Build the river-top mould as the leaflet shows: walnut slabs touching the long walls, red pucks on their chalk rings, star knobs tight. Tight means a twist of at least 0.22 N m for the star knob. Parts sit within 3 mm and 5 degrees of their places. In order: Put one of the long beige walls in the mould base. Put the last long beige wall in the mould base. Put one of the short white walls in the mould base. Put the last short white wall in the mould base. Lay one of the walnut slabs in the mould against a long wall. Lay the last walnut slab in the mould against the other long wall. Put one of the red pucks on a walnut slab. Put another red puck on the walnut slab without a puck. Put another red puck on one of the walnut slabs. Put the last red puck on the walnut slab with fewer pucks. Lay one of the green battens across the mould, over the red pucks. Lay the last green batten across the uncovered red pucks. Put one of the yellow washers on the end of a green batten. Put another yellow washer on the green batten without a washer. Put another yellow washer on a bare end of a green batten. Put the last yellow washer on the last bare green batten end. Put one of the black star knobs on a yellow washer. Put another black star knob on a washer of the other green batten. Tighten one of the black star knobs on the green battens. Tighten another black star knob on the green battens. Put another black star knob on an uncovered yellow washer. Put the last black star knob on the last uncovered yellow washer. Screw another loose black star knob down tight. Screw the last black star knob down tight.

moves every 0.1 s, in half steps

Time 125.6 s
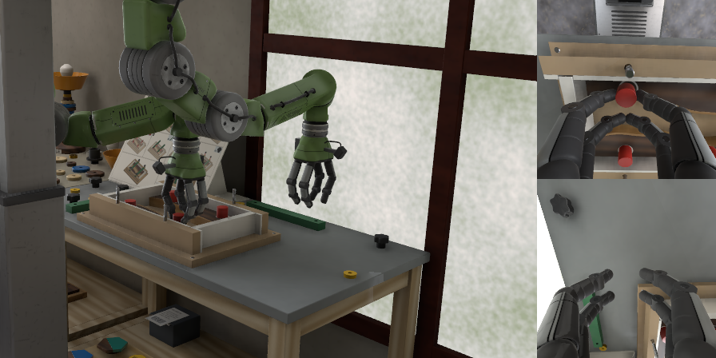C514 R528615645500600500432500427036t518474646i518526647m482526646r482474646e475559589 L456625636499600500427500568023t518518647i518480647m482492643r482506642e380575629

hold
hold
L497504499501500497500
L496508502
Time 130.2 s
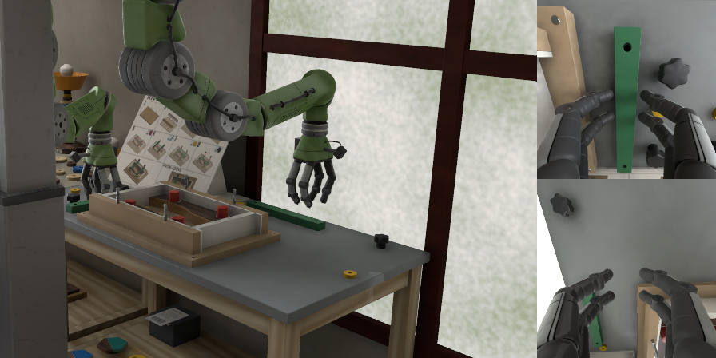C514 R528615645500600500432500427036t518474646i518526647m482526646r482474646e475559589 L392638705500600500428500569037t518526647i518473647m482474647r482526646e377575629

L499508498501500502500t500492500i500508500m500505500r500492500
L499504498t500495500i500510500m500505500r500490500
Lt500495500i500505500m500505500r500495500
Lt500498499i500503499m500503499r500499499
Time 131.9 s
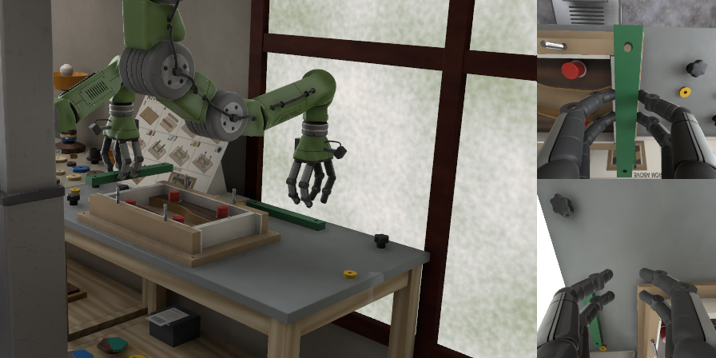C514 R528615645500600500432500427036t518474646i518526647m482526646r482474646e475559589 L411614686499600502427499568025t518520646i518479646m482479646r482520646e373571621

L568454430
L558464441
L546482455497498499500
L533498464
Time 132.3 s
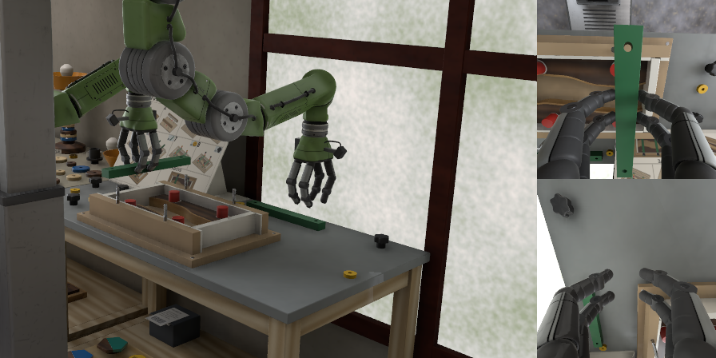C514 R528615645500600500432500427036t518474646i518526647m482526646r482474646e475559589 L424606674499600501427499568025t518520646i518479646m482479646r482520646e371569623

L519516479
L509524490
L502518495
hold
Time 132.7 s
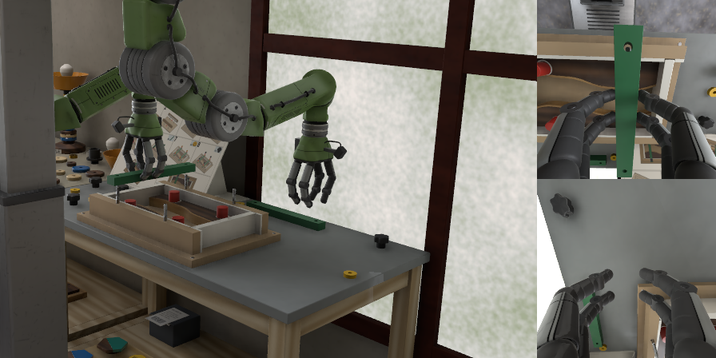C514 R528615645500600500432500427036t518474646i518526647m482526646r482474646e475559589 L426610671500600500426499568025t518520646i518479646m482479646r482520646e371571623

hold
hold
L500502500
L499508503
L498512501
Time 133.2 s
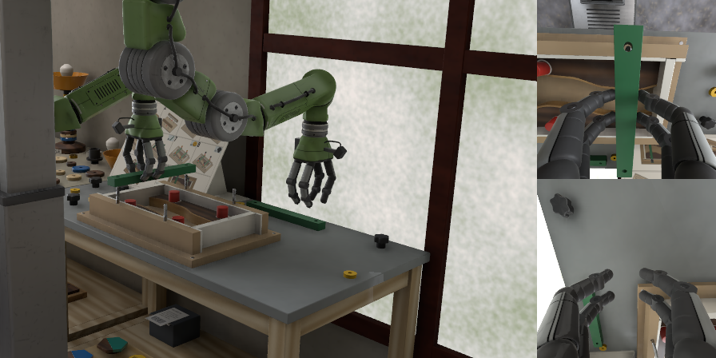C514 R528615645500600500432500427036t518474646i518526647m482526646r482474646e475559589 L427611671500600500427500568025t518520646i518479646m482479646r482520646e371571623

L497512499
L499512498501500497500
L499512498
hold
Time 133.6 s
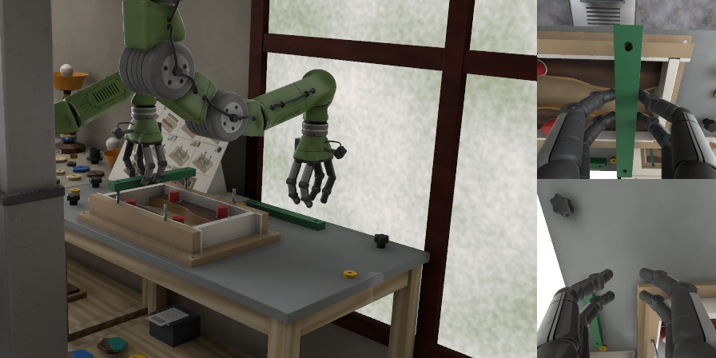C514 R528615645500600500432500427036t518474646i518526647m482526646r482474646e475559589 L426614671501600500426500568025t518520646i518479646m482479646r482520646e370572622

hold
hold
L497510499
L497520499
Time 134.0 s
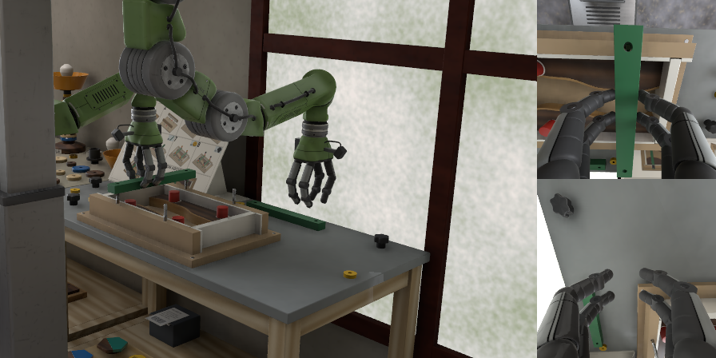C514 R528615645500600500432500427036t518474646i518526647m482526646r482474646e475559589 L426616671501600500426500568025t518520646i518479646m482479646r482520646e370572622

L497528499
L500530500
L499526498500500500500
L499518498t500493498i500510497m500509497r500490497
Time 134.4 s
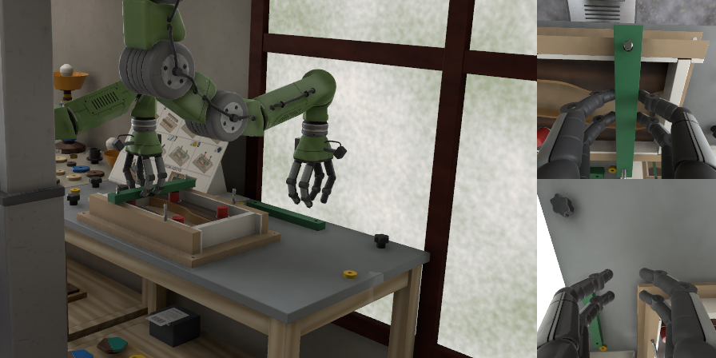C514 R528615645500600500432500427036t518474646i518526647m482526646r482474646e475559589 L426621671500600500426500568025t518520646i518479646m482479646r482520646e369574621

L499508498t500498499i500503499m500503499r500497499
Lt500501500i500499500m500499500r500501500
L497500499t500501500i500499500m500499500r500501500
L497496499t500502500i500499500m500499500r500502500
L497478499t500502500i500498500m500498500r500502500
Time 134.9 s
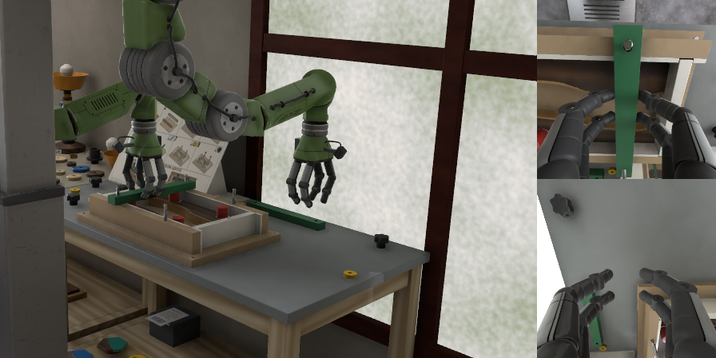C514 R528615645500600500432500427036t518474646i518526647m482526646r482474646e475559589 L426622671500600500427500568029t518522647i518477647m482477647r482522647e369574621

L499458498t500504500i500496500m500496500r500504500
L499450498i500497500m500497500
L499456498
L499474498
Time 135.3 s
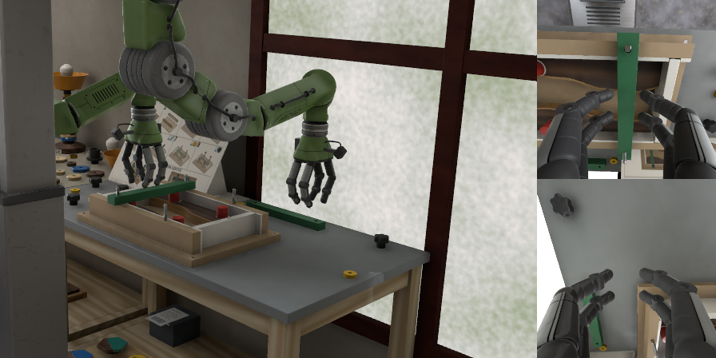C514 R528615645500600500432500427036t518474646i518526647m482526646r482474646e475559589 L426613671501600501426500568036t518526647i518474647m482474647r482526647e370572622

L499490498
hold
hold
B504500500
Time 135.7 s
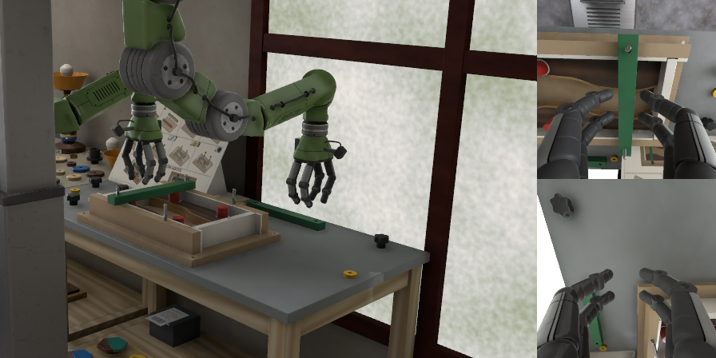C514 R528615645500600500432500427036t518474646i518526647m482526646r482474646e475559589 L426612671501600500426500568037t518526647i518474647m482474647r482526647e370572623

B514500500
B526500500
B531500500
B526500500
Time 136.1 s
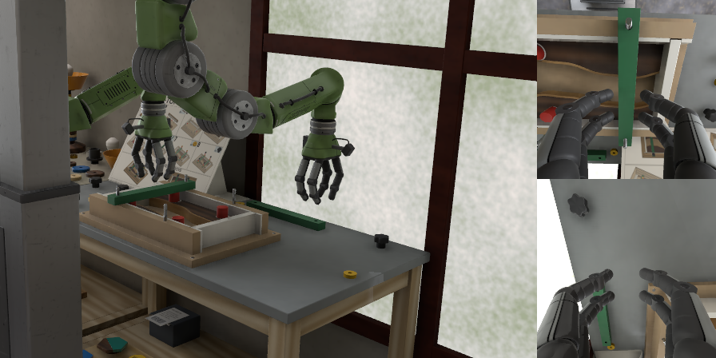C514 R535615652500600500432500427036t518474646i518526647m482526646r482474646e481559595 L433612678501600501426500568037t518526647i518474647m482474647r482526647e376572629

B514500500
hold
hold
hold
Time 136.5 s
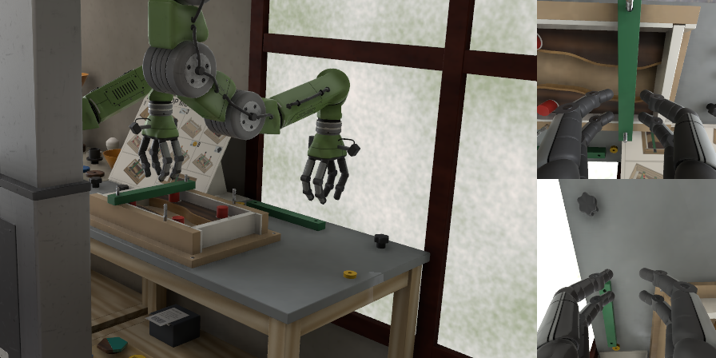C514 R536614653500600500432500427036t518474646i518526647m482526646r482474646e483559597 L434612680501600501426500568037t518526647i518474647m482474647r482526647e378572631

hold
hold
hold
hold
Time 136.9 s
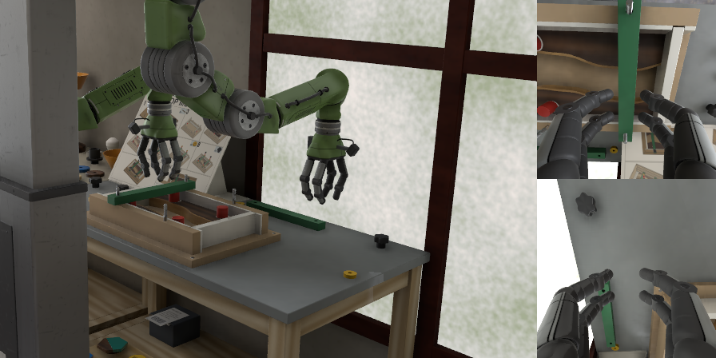C514 R536615654500600500432500427036t518474646i518526647m482526646r482474646e483559598 L435612680500600500426500568037t518526647i518474647m482474647r482526647e378572631

hold
hold
hold
R499500498 L499502498
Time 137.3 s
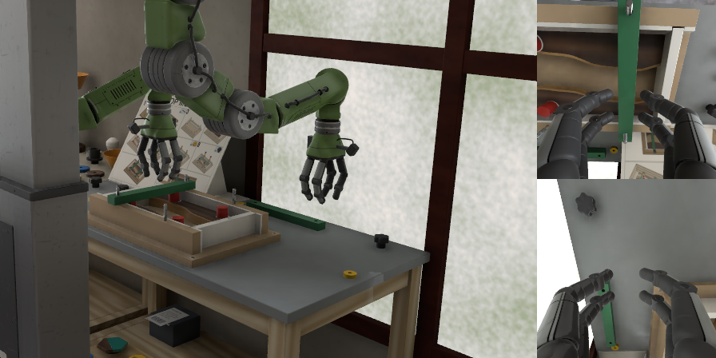C514 R536614653500600500432500427036t518474646i518526647m482526646r482474646e483559597 L434612680501600501427500568037t518526647i518474647m482474647r482526647e378572631

R501510502e503508503 L501510502e503510503
R501516502e501514502 L501514502e503516501
Re500514500 L500512500
hold
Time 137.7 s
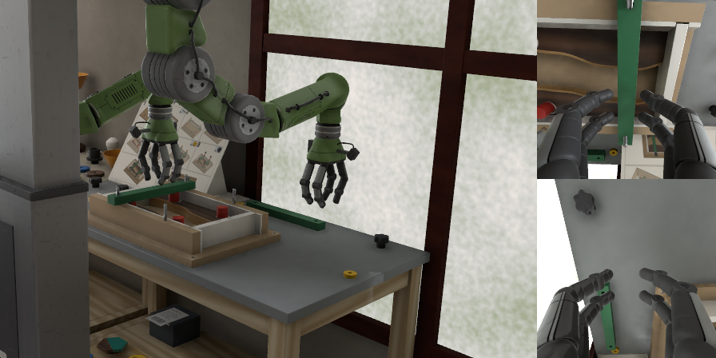C514 R536617654500600500432500427036t518474646i518526647m482526646r482474646e483561598 L435615680500600500426500568037t518526647i518474647m482474647r482526647e379574631

L497498497
hold
R499500498
hold
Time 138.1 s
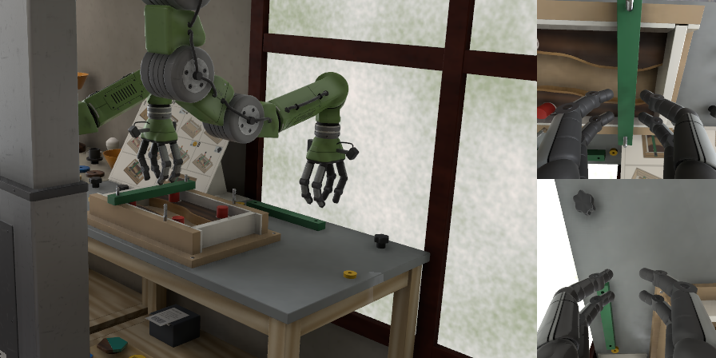C514 R536617654500600500432500427036t518474646i518526647m482526646r482474646e483561598 L435614680501600500426500568037t518526647i518474647m482474647r482526647e379574631

R493506514
R485514532
R473524555
R465532576
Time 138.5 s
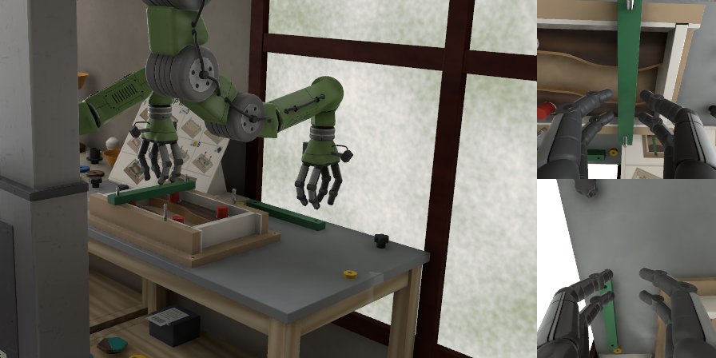C514 R533621662500600500432499427036t518474646i518526647m482526646r482474646e484561601 L435614680500600500426500568037t518526647i518474647m482474647r482526647e379574631

R456538592
R454542602
R454542597
R460536586
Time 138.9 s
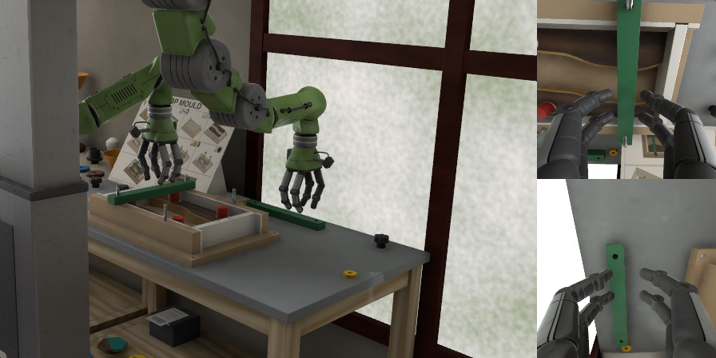C514 R524629682500600499432499427036t518474646i518526647m482526646r482474647e485557614 L435614680500600500426500568037t518526647i518474647m482474647r482526647e379574631

R469528565
R478518546
R488510523
hold
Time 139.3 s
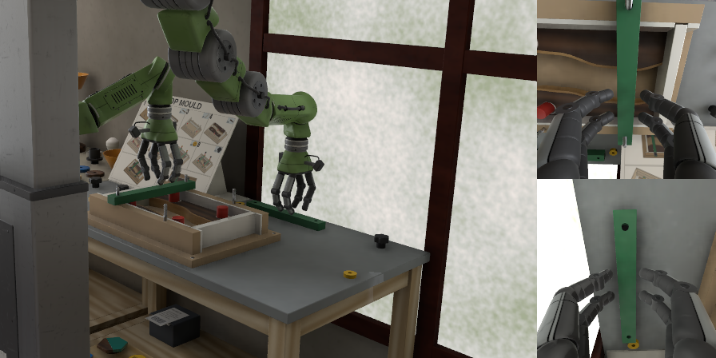C514 R520633690500600499432499427036t518474646i518526647m482526646r482474647e485552624 L434614680501600500427500568037t518526647i518474647m482474647r482526647e378574631

hold
R499498498
hold
R499504498
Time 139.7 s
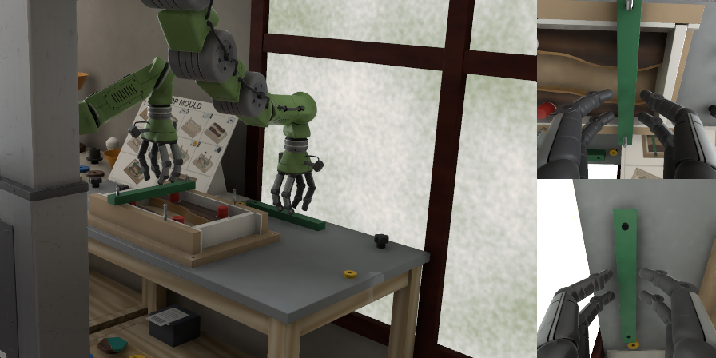C514 R520633690500600500432500427036t518474646i518526647m482526646r482474647e485553623 L435614680501600500426500568037t518526647i518474647m482474647r482526647e378574631

R499510498
R498516496
R498518496502498499500
R500518496
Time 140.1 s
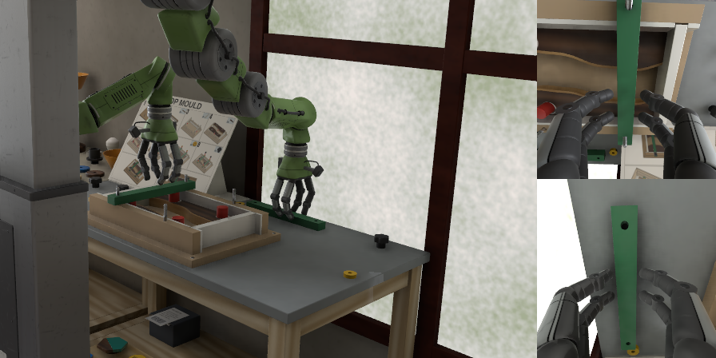C514 R520637690500600500432500426036t518474646i518526647m482526646r482474647e485553624 L435614680501600500426500568037t518526647i518474647m482474647r482526647e378574631

R501514497t500501500i500498500m500499500r500501500
R499508498t500507500i500495500m500493500r500507500
R499504498t500510500i500495500m500490500r500510500
R499502498t500505500i500495500m500496500r500505500
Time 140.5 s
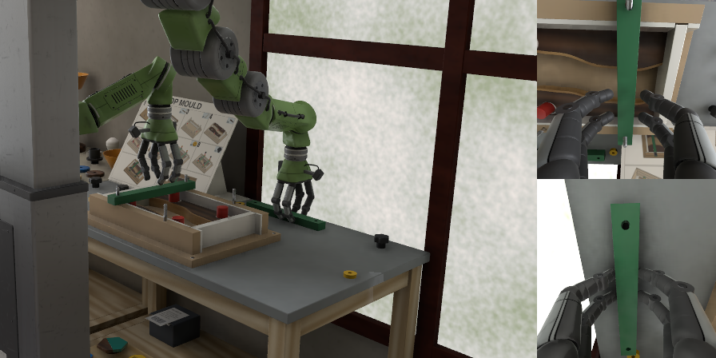C514 R520639690500600501432500426027t518480647i518523647m482522647r482479647e486552624 L435614680501600500426500568037t518526647i518474647m482474647r482526647e378574631

Rt500501500i500498500r500501500
Rt500504498i500492497m500493497r500505498
Rt500508497i500488496m500488496r500511496
Rt500510496i500486495m500486495r500514495
Lt500505501i500495501m500495501r500505501
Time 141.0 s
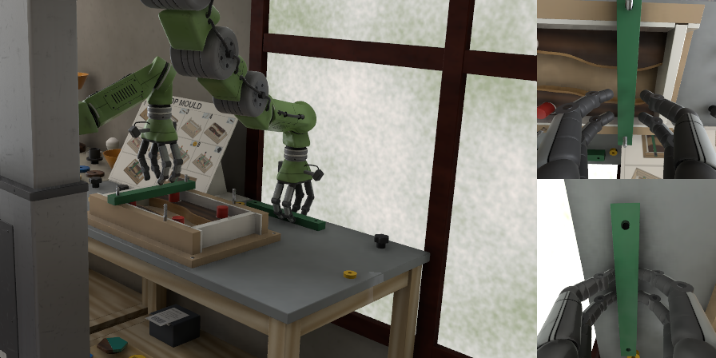C514 R520639690500600500432500426025t518480646i518521646m482521646r482480646e486552624 L435614680501600500426500568037t518526647i518474647m482473647r482526647e379574631

Rr500512496 Lt500518504i500481504m500481504r500519504
Lt500532504i500465503m500465503r500535503
Lt500537499i500464499m500464499r500537499
Lt500527497i500471496m500471496r500529496
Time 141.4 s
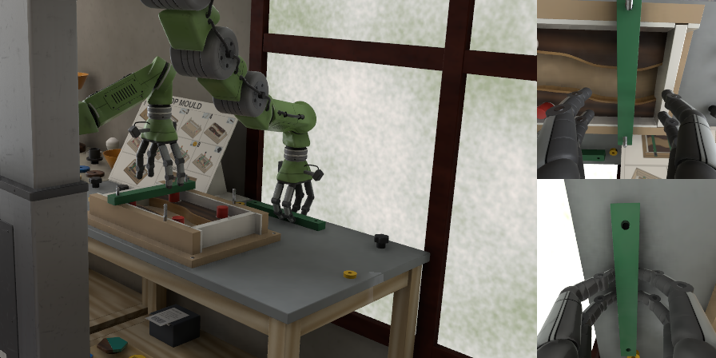C514 R520639690500600500432500426025t518480646i518521646m482521646r482480646e486552624 L435614680501600500426500568111t518564650i518437650m482437650r482563650e378574631

Lt500516496
Lt500508498
hold
R499498498 Lt500501499
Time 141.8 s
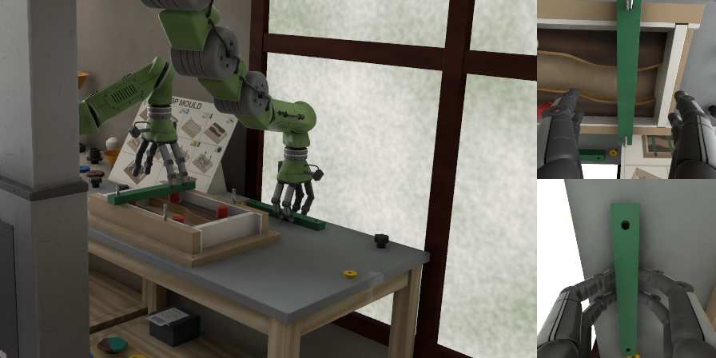C514 R520639690500600500432500426025t518480646i518521646m482521646r482480646e486552624 L435614680501600500426500568126t518575647i518426647m482426647r482573647e378574631

R499484498 L497490499t500499500
R499466498 L496476502500498500500t500497500i500501500m500502500r500499500
R497442497e498504494 L486474508500496500500t500492500i500507500m500507500r500493500e504480500
R492422492500496500500 L477480516500494500500t500488500i500512500m500511500r500489500
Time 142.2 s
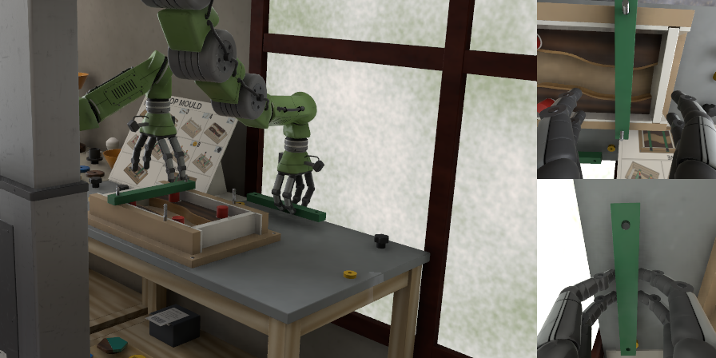C514 R520631690500600500433500426025t518480646i518521646m482521646r482480646e485554623 L433611682500600500425500567121t518569647i518431648m482432647r482568647e379572631

R483408485500486500500 L461496527500490500500t500489499i500510499m500510499r500490499
R470404476500474500500 L451512538501484502500t500492500i500510499m500510499r500490499
R452412464498460501500 L438522550501480502500t500494500i500510499m500510499r500490499
R437426453498446501500 L429528558500478500500t500495500i500511500m500512500r500488500
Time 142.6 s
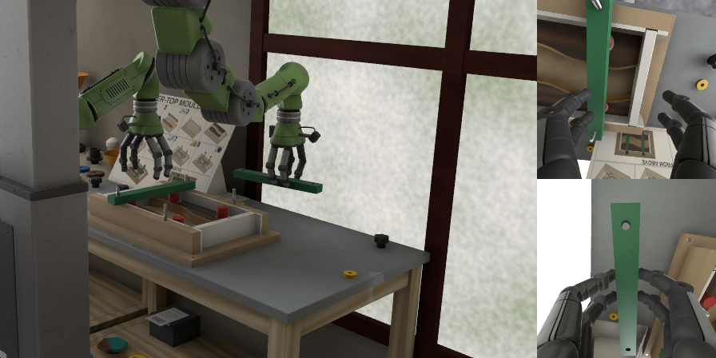C514 R513613684500600501450501414025t518480646i518521646m482521646r482480646e480556616 L422613690500600500418500557096t518557647i518445646m482445646r482555646e380572630

R425448440498434501500 L421532564500478500500t500495500i500512500m500512500r500488500
R416466434498424501500 L417532565501476502500t500493500i500512496m500513495r500487495
R410484431496420502500 L418532567503476501500t500492500i500512491m500512490r500488490
R410494431496420502500 L418532567503476501500t500492500i500513485m500513485r500487485
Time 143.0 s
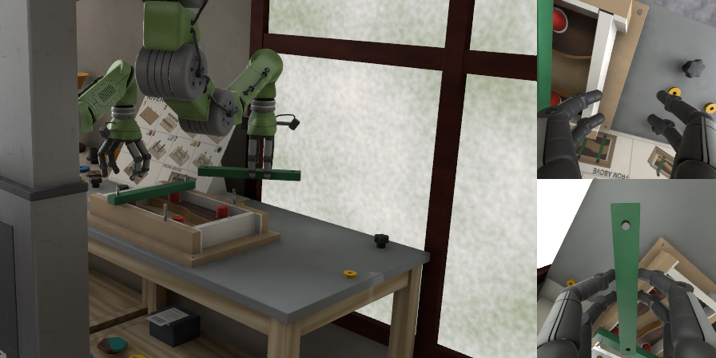C514 R496606672500600501500501400025t518480646i518521646m482521646r482480646e470560602 L406620704501600499410501543071t518548647i518462640m482462639r482537639e383574632

R410500431498422501500 L418532567503476501500t500491496i500512488m500511489r500489489
R412502431498422501500 L419532566502474504500t500491492i500510493m500509494r500491494
R416502435498424501500 L425536560502476504500t500491489i500503498m500503498r500497498
R425502440498432501500 L437542551501480502500t500488488i500503500m500503500r500497500
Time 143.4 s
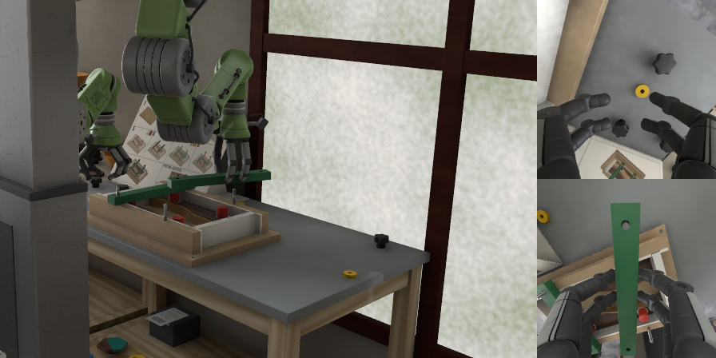C514 R479607658500600501550501414025t518480646i518521646m482521646r482480646e462561586 L390628717500600499404501527048t518536637i518472631m482472631r482528631e385575640

R438502450498442501500 L455550536503488501500t500490492i500502500m500502500r500498500
R451504460498454501500 L473554524503492501500t500495498
R467512473498470501500e491486469 L488548512t500502502i500506498m500506498r500494498e500506504
R480520483498482501500 L494536502t500498499i500501500m500501500r500499500e501508502
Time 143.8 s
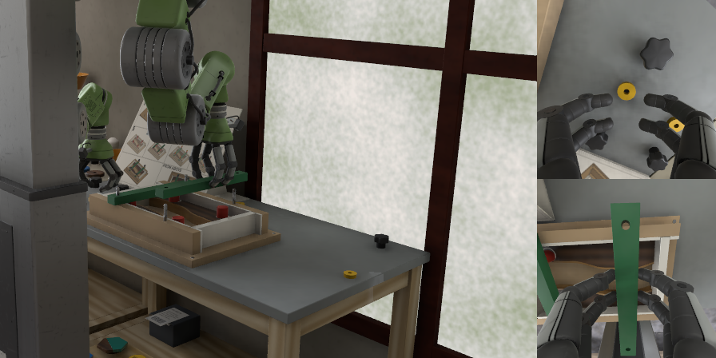C514 R470608652501600500572500431025t518480646i518521646m482521646r482480646e458560577 L384638722500600499402501522038t518530633i518476630m482476630r482524630e385576645

R490516491 L499520498i500499500m500499500r500501500e501506497
L501508497e501504497
Le499500498
hold
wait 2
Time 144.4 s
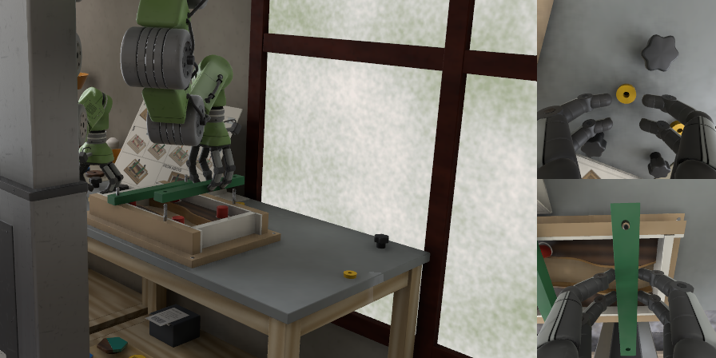C514 R469610651500600500574500433025t518480646i518521646m482521646r482480646e458560576 L384640722500600500403500522036t518526631i518474630m482474630r482526630e385577645

R501500497
hold
hold
R501498497
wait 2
R499502498 L499508498500498500500
R497508499499500503500 L499518498
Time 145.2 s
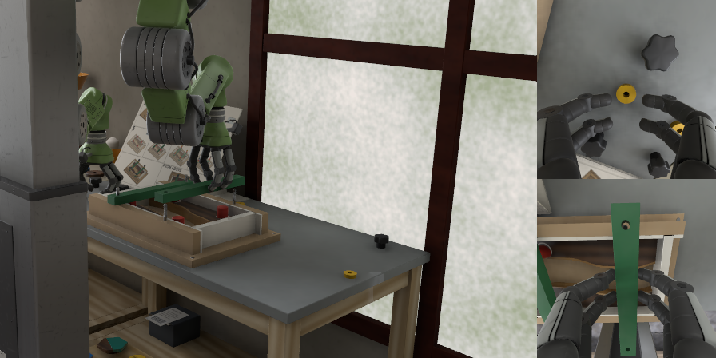C514 R469610651500600500574500433025t518480646i518521646m482521646r482480646e458560576 L384640722500600500402500522036t518526631i518474630m482474630r482526630e385577645

R497512499 L498522496
R499512498 L500518496
R498512496 L500510496
R498512496
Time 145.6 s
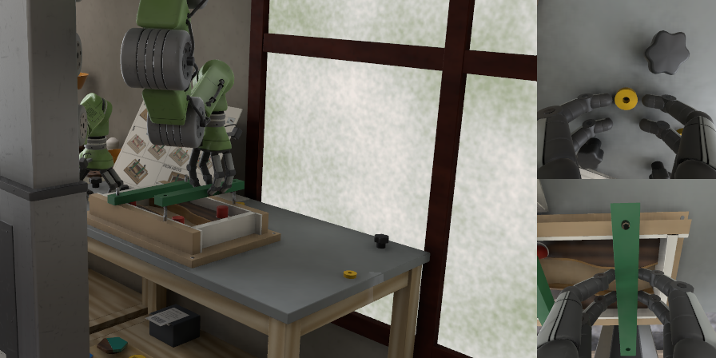C514 R469613651499600499574500433025t518480646i518521646m482521646r482480646e458561576 L384644722500600500402500521036t518526630i518474630m482474630r482526630e385578645

R499508498
hold
Li500499501m500500501r500501501
hold
R499500498 Lt500497500i500502501m500502501r500498501
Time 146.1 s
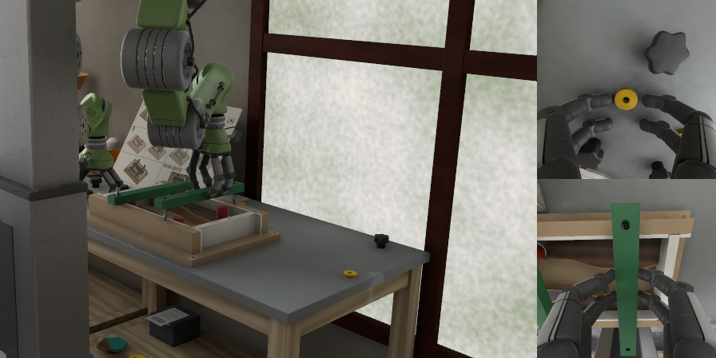C514 R469614651499600499574500433025t518480646i518521646m482521646r482480646e458562576 L384644722500600500402500522036t518526630i518474630m482474630r482526630e385578645

R499508498 L499504498t500492500i500508500m500508500r500492500
R499520498 L499504498500498500500t500499500i500501500m500501500r500499500
R499528498499500498500 Lt500499499i500504499m500504499r500496499
R500530500 Lt500497498i500506497m500506497r500494497
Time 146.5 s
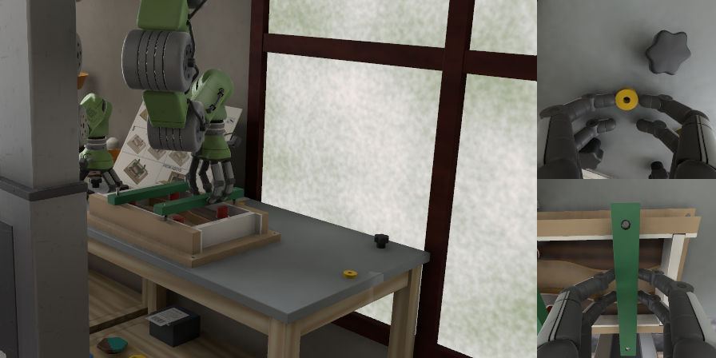C514 R469619651500600499574499433025t518480646i518521646m482521646r482480646e458563576 L384644722500600500402500521027t518522629i518479629m482479630r482521629e385578645

R499526498 Lt500495498i500507497m500507497r500493497
R499518498502500499500t500507498i500490497m500490497r500510497 Li500506498m500506498r500494498
R499508498502498499500t500502499i500497499m500497499r500503499 Lt500496500i500506499m500504499r500496499
Rt500499500i500501500m500501500r500499500 Lt500495500m500503500r500497500
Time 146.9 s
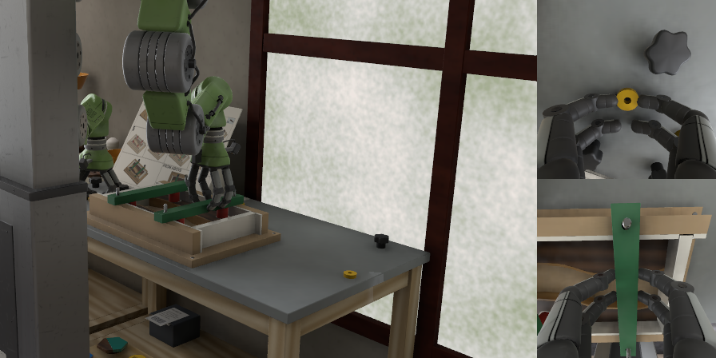C514 R469622651500600499574499433027t518480646i518522646m482522646r482479646e458564575 L384644722500600500402500521022t518520629i518482629m482486627r482514627e385578645

Rt500499500i500501500m500501500r500499500 Li500507498m500503500r500497500
R501496497t500498500i500501500m500502500r500498500 Lt500494499i500508498m500503500r500497500
R501480497500502500500t500498500i500502500m500502500r500498500 Lt500493498i500509497m500503500
R503462497502504499500t500497500i500503500m500503500r500497500
R510462492502510499500t500497500i500502500m500501500r500497500
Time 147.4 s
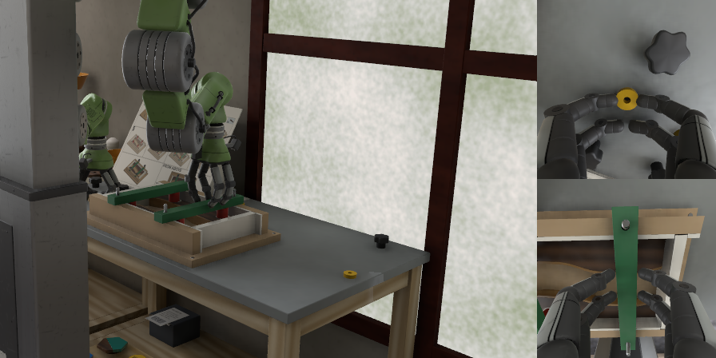C514 R469618651500600500574500432032t518477646i518525646m482525646r482476647e458563575 L384644722500600500402500521021t518519630i518482630m482490627r482511627e385578645

R518474486500518500500m500501500
R524486485500522500500t500498500m500501500r500498500
R526494485500522500500i500501500
R535500479500530500500
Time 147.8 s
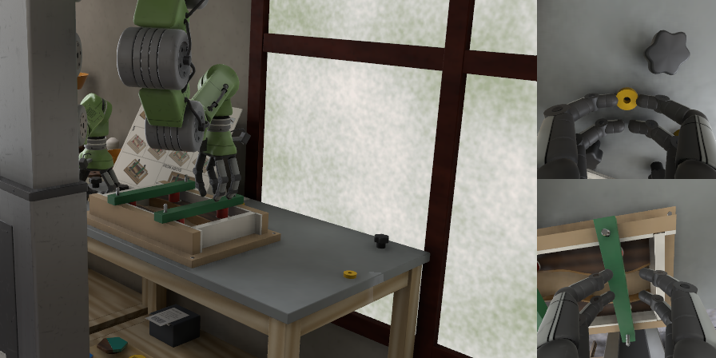C514 R473615648500600500564500423036t518474646i518526647m482526646r482474647e458563573 L384644722500600500402500521021t518518630i518482630m482490627r482511627e385578645

R548500469500544500500
R568500456500560500500
R586500446500572500500
R601500436500582500500
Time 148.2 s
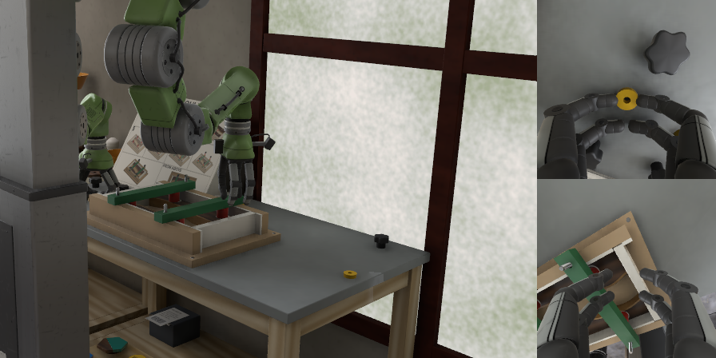C514 R486615640500600501529501404037t518474646i518527647m482526646r482474647e457563570 L384644722500600500402500521021t518518630i518482630m482490627r482511627e385578645

R609500430500584500500
R613500424499582498500
R613500424497578499500
R613500422497572499500
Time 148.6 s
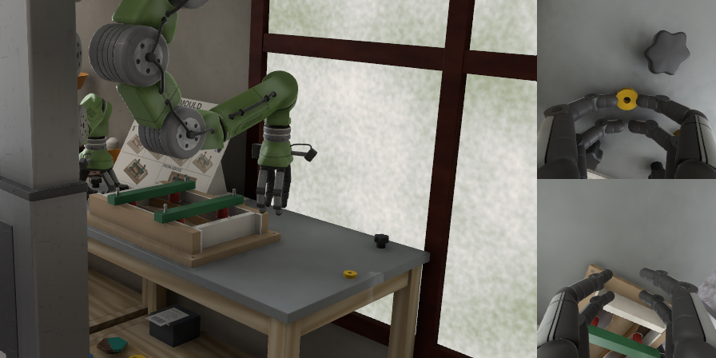C514 R509615626499600501472501404037t518474646i518527647m482526646r482474647e457564570 L384644722500600500402500521021t518518630i518482630m482490627r482511627e385578645

R613500422497568499500
R610500421499564498500
R604498423499558498500
R593498433498550496500
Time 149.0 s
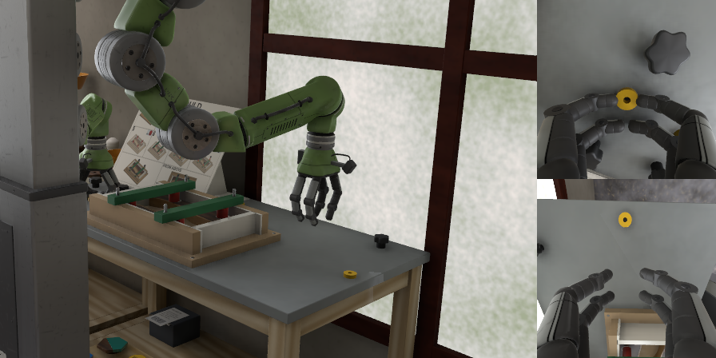C514 R531615610499600502432500427037t518474646i518527647m482526646r482474647e465565574 L384644722500600500402500521021t518518630i518482630m482490627r482511627e385578645

R578500443497542497500
R558500458497532499500
R540498470499522498500
R520498485499512498500
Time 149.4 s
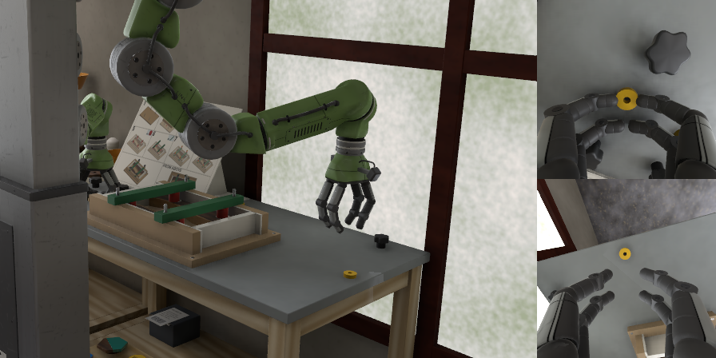C514 R544615601499600501416500445037t518474646i518527647m482526646r482474647e473565575 L384644722500600500402500521021t518518630i518482630m482490627r482511627e385578645

hold
hold
R497498499
hold
